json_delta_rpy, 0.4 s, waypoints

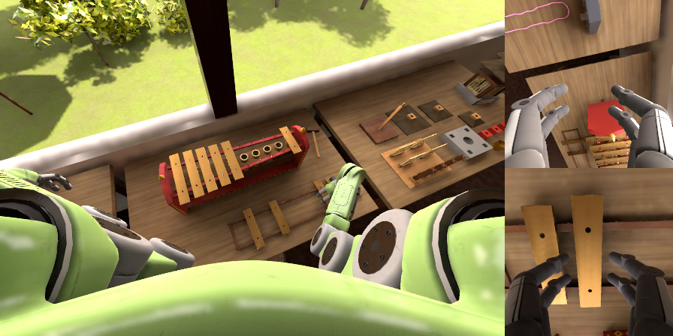R 390 -384 36, 0 0 -100, -37 93 0, 58, tips 18 -37 147, 18 37 146, -18 37 146, -18 -37 146. L 260 600 387, 0 0 -100, 99 15 0, 64, tips 18 40 147, 18 -39 146, -18 -39 146, -18 40 146. Base. Head 0 63. Camera 95 1 927, 45 0 -89, 0 -100 0

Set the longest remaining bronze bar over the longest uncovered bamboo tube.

{"right": {"position": {"x": -0.5, "y": -0.2, "z": -16.4}, "grip": 0.19, "thumb": {"thumb_x": 0.0, "thumb_y": 13.9, "thumb_z": -1.4}, "index": {"index_x": 0.0, "index_y": -16.5, "index_z": -1.9}, "middle": {"middle_x": 0.0, "middle_y": -16.4, "middle_z": -1.9}, "ring": {"ring_x": 0.0, "ring_y": 16.7, "ring_z": -1.9}}, "left": {"position": {"x": 0.2, "y": -0.2, "z": 0.1}, "thumb": {"thumb_x": 0.0, "thumb_y": 0.5, "thumb_z": 0.3}, "index": {"index_x": 0.0, "index_y": 0.0, "index_z": 0.4}, "middle": {"middle_x": 0.0, "middle_y": 0.0, "middle_z": 0.4}, "ring": {"ring_x": 0.0, "ring_y": 0.0, "ring_z": 0.4}}}
